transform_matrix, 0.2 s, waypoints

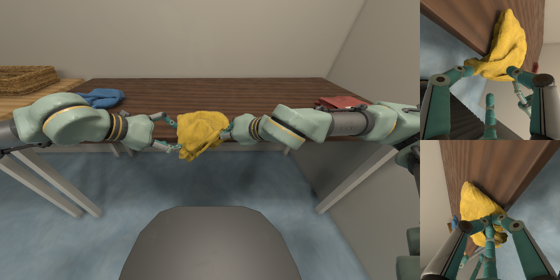R 509 -64 831, 71 39 -59, -68 17 -71, 1, tips 0 -3 146, 6 6 148, -12 7 144. L 457 126 844, 55 -55 -64, 68 -16 72, 67, tips 0 42 147, 36 -21 147, -36 -21 147. Base. Head 0 40. Camera 109 1 1131, 76 0 -65, 0 -100 0
right matrix: 0.176 -0.682 0.710 0.509 -0.907 0.167 0.386 -0.064 -0.382 -0.712 -0.589 0.831; gripper: 0.001; thumb: 0.000 -0.003 0.146; index: 0.006 0.006 0.148; middle: -0.012 0.007 0.144
left matrix: 0.496 0.675 0.546 0.457 0.822 -0.164 -0.545 0.126 -0.279 0.719 -0.636 0.844; gripper: 0.067; thumb: 0.000 0.042 0.147; index: 0.036 -0.021 0.147; middle: -0.036 -0.021 0.147
base: 0.000 0.000 0.000
head: 0.000 0.699

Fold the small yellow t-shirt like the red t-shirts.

right matrix: 0.176 -0.682 0.710 0.508 -0.907 0.168 0.386 -0.064 -0.383 -0.712 -0.589 0.831; gripper: 0.044; thumb: 0.000 0.028 0.122; index: -0.032 -0.018 0.107; middle: 0.022 -0.013 0.115
left matrix: 0.632 0.584 0.510 0.454 0.751 -0.296 -0.591 0.135 -0.194 0.756 -0.625 0.834; gripper: 0.068; thumb: 0.000 0.042 0.146; index: 0.035 -0.020 0.147; middle: -0.037 -0.021 0.146
